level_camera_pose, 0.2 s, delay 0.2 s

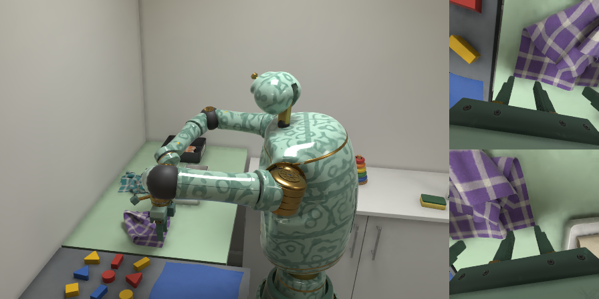R -185 817 1290, 0 100 0, -3 0 100, 41. L -187 814 1131, 0 100 0, 10 0 99, 40. Base. Camera 857, 1 40 91, 100 -3 0
R454704573500600500497500600041 L453704533500600500510500599040 B500500500

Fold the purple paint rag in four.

R454709573500600501496499600041 L453709533500600500509500600040
